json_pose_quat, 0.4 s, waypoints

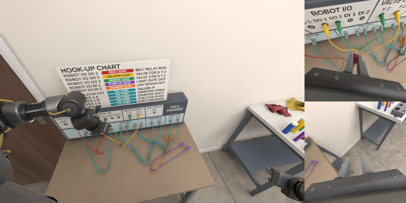R 465 -406 1075, 68 -10 -73, -15 -99 0, 30. L 462 387 1058, 40 1 -92, 3 -100 0, 12. Base. Head 16 40. Camera 132 24 1627, 73 22 -64, 28 -96 0
{"right": {"position": [0.465, -0.406, 1.075], "rotation": [0.027, 0.927, -0.070, 0.366], "gripper": 0.030}, "left": {"position": [0.462, 0.387, 1.058], "rotation": [0.002, -0.979, -0.014, -0.203], "gripper": 0.012}, "base": [0.000, 0.000, 0.000], "head": [0.285, 0.698]}

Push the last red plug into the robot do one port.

{"left": {"position": [0.468, 0.485, 1.070], "rotation": [0.040, -0.958, -0.193, -0.206], "gripper": 0.000}, "head": [0.283, 0.698]}
